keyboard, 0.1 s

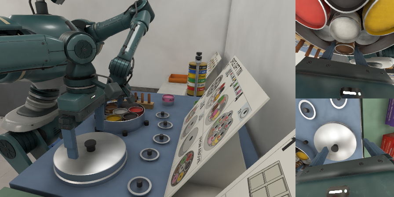R -141 254 397, -1 100 0, -26 0 -97, 110. L -150 322 731, -28 87 41, -82 1 -57, 56. Base. Camera 365, 0 36 93, 100 0 0

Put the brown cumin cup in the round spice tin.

L> f1 z15
